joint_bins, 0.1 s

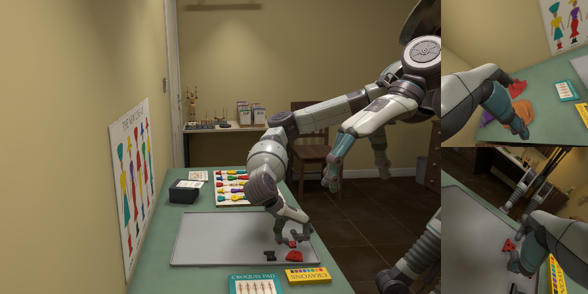R joints 96 18 -97 89 107 -93 -115, 535 45 20, -3 -1 -100, -99 -11 3, 15, tips 24 33 133, 26 83 136, 9 54 93. L joints 104 94 -60 141 70 -86 66, 498 416 402, 2 1 -100, -94 -35 -3, 119, tips 22 14 152, 30 -130 154, 6 -130 154. Torso joints 460. Base. Camera 783 1053 645, -1 -96 -26, -100 1 -2

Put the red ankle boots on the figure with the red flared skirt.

127 128 128 127 127 128 127 32 128 128 128 128 128 128 128 128 128 128 128 128 128 128 128 128 255 128 128 128 128 128 128 128 128 128 128 128 128 128
